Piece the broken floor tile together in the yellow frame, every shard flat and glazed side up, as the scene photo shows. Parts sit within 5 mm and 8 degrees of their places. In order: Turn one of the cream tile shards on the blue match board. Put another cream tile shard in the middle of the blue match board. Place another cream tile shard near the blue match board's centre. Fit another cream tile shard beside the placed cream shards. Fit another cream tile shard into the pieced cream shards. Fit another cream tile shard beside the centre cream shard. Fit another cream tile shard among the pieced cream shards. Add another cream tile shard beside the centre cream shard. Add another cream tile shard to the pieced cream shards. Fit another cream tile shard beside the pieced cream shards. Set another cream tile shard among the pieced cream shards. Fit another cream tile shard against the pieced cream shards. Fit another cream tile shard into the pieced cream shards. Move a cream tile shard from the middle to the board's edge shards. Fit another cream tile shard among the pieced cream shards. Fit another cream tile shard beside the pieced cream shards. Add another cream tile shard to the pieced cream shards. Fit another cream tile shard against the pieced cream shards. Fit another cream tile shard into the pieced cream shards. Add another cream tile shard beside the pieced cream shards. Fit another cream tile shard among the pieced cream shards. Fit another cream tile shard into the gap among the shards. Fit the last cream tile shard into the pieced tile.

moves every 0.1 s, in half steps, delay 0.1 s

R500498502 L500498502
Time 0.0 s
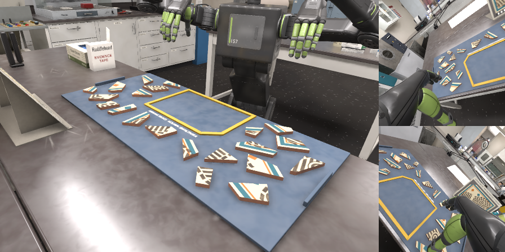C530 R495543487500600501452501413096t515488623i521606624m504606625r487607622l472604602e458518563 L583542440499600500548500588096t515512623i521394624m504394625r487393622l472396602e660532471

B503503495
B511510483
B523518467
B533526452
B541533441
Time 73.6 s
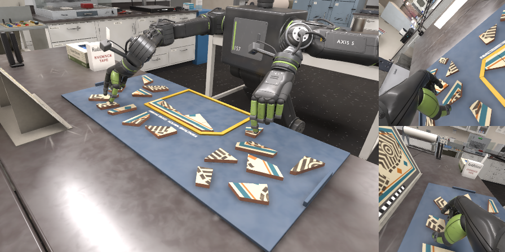C530 R435587453465592482448497585032t515514625i514579625m506544574r490540566l479538559e477545515 L552579390505600496561500580028t515483624i515423625m506456574r490460566l478460559e641536406

L554500458500412504500
L550504462498418504500
L546506466498426502500
L542506470498434502500
L536508476498442502500
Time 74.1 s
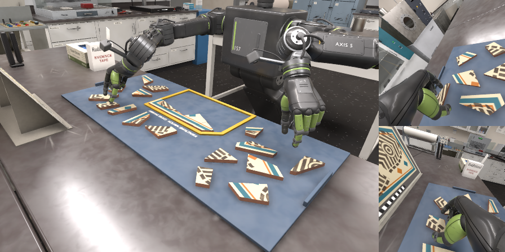C530 R434587453465592482448497585032t515514625i514579625m506544574r490540566l479538559e477545515 L566581378503600498488502599028t515483624i515423625m506456574r490460566l478460559e639537405

L530510480500452500500
L526512482500460500500
L520514486498468500500
L516514492498474500500e490498498
L510516496498482500500
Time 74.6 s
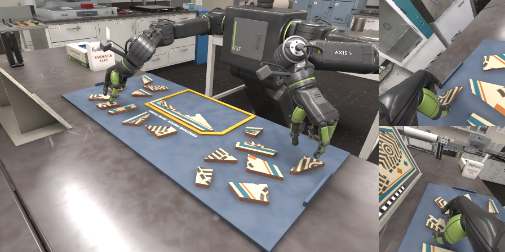C530 R434587453465592482448497585032t515514625i514579625m506544574r490540566l479538559e477545515 L574585373502600498450502586028t515483624i515423625m506456574r490460566l478460559e636538404

R500498504 L506516498498490500500
L504510500
hold
L500498504500500500500
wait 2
L500496502
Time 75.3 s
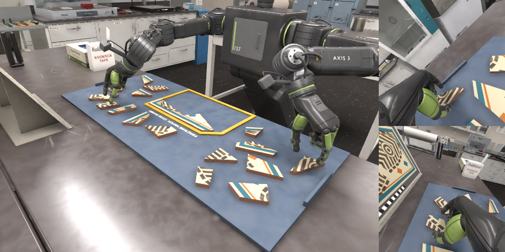C530 R434587453465592482448497585032t515514625i514579625m506544574r490540566l479538559e477545515 L575588372502600498444503583028t515483624i515423625m506456574r490460566l478460559e635538404

R500498504
R498500504
hold
R500498504
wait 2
R498508502498502500500
R496518500
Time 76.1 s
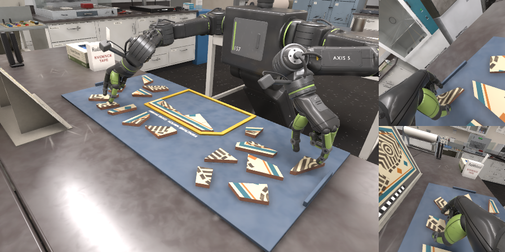C530 R434588454465592481448497585032t515514625i514579625m506544574r490540566l479538559e477546516 L575588372502600498444503583028t515483624i515423625m506456574r490460566l478460559e635538404

R498522500
R500522502
R500516504
R500508504
R500504504
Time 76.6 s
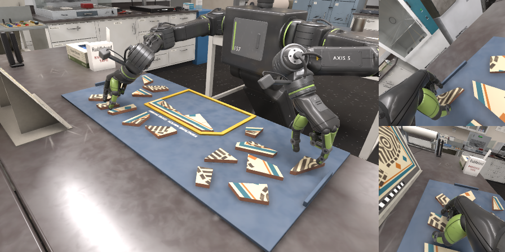C530 R433594453465592481449498586032t515514625i514579625m506544574r490540566l479538559e478549515 L575588372502600498444503583028t515483624i515423625m506456574r490460566l478460559e635538404

hold
hold
Rt500506500i500494500
Rt500512500i500488500
Rt500512500i500487500
Rt500512500
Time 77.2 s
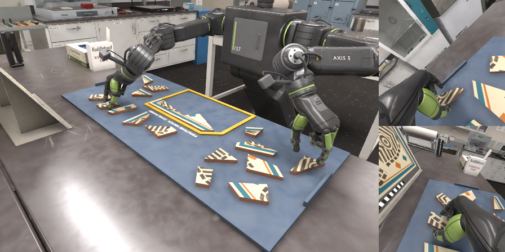C530 R433594453465592481449498586021t515522625i515571626m506544574r490540566l479538559e478549515 L575588372502600498444503583028t515483624i515423625m506456574r490460566l478460559e635538404

Rt500502499i501496499
Rt501506498i502492498m500500499r500500499l500501499
Rt501510497i502487497m500500497r500500497l501500497
Rt501513497l501500497
Rt500514497i501487497m500500497r500500497l501500497
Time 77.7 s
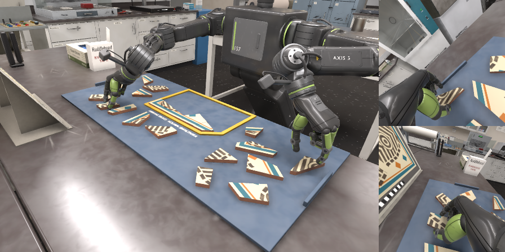C530 R433594453465592481449498586019t515522625i515569626m506544572r491540564l479539557e478549515 L575588372502600498444503583028t515483624i515423625m506456574r490460566l478460559e635538404

Rt501513497m500500497r500500497l500500497
R500494502m500500497
R500482502m500500497r500500497l500501498
R502468502
R506466502500496500500m500500497r499501497l500501498
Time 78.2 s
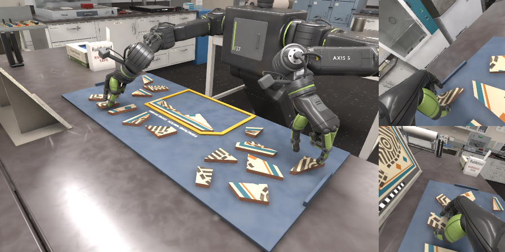C530 R433592453465592481449498586019t515523624i515569626m506544567r491540559l479539553e478548515 L575588372502600498444503583028t515483624i515423625m506456574r490460566l478460559e635538404

R510470502500490502500
R520476502502478502500m500500497l500501499
R528480502502466502500m500501498r500501499l500501499
R538482500502456502500e472490542
R548486498502444502500e470490548
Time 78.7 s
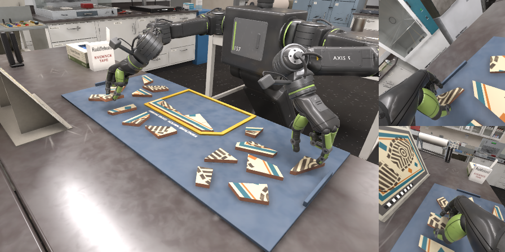C530 R439585452468592475432496573019t515523624i514569626m506544563r490541557l478541551e474546520 L575588372502600498444503583028t515483624i515423625m506456574r490460566l478460559e635538404

R558490496502432504500r500502499l500501500e470494554
R566494494504422504500e470492562
R568494492502418504500
R570498492502416506500
R572496492500414506500e480496564
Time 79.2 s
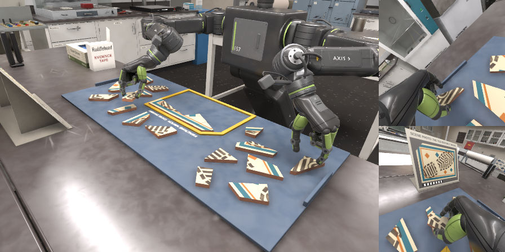C530 R456584449487591462401491512019t515523624i514569626m506545563r490543556l478542551e465544536 L575588372502600498444503583028t515483624i515423625m506456574r490460566l478460559e635538404

R572498490498414504500e484500562
R570498490498414504500e488502556
R570498490496414504500e492498546
R570498488496414504500
R570496488496414504500
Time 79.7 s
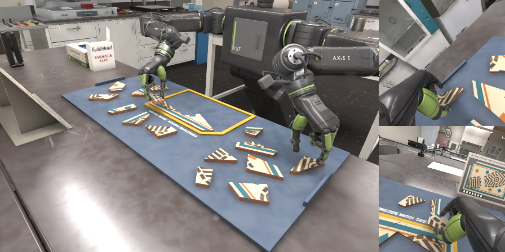C530 R477584446516591462425486436019t515523624i514569626m506545563r490543556l478542551e461543552 L575588372502600498444503583028t515483624i515423625m506456574r490460566l478460559e635538404

R564498488494420502500
R556500488494428500500e500474490
R552500488494434500500e502476476
R548502488494440500500e504506470
R542508488494448500500e506532468
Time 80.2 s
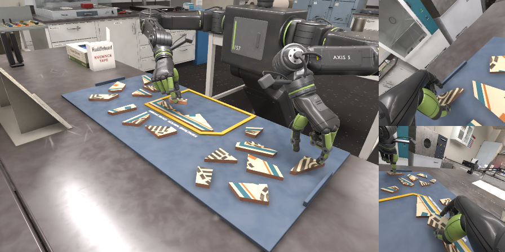C530 R495585443536591477485482403019t515523624i514569626m506545563r490543556l478542551e461539552 L575588372502600498444503583028t515483624i515423625m506456574r490460566l478460559e635537404

R534508492496456500500
R526510496496468500500
R518518500498480498500
R508512500498490498500
hold
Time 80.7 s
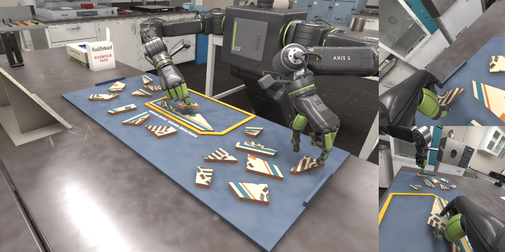C530 R503589442542590487516479404019t515523624i514569626m506545563r490543556l478542551e463548545 L575588372502600498444503583028t515483624i515423625m506456574r490460566l478460559e635538404

hold
R500498504
R500502502500502504500
R500504500502502506500
R500508500
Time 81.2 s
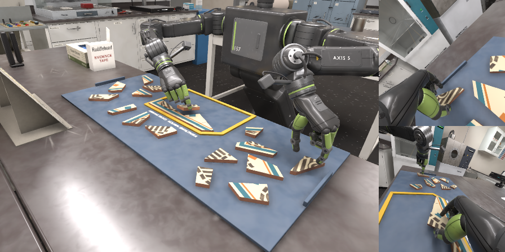C530 R503590441541590487516479404019t515523624i514569626m506545563r490543556l478542551e463549544 L575588372502600498444503583028t515483624i515423625m506456574r490460566l478460559e635538404

R500512500
R500512502
R500508502
hold
R500498500
